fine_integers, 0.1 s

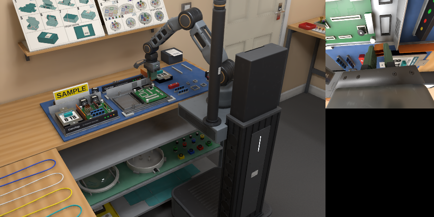R 513 146 944, 1 0 -100, 100 9 1, 21. Base. Camera -1029 1065 1810, 72 -46 -52, -55 -83 -2
51277,14567,94386,21113,23210,52,2065,0,0,0

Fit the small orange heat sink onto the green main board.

49845,19743,94677,21712,22648,49,960,0,0,-2
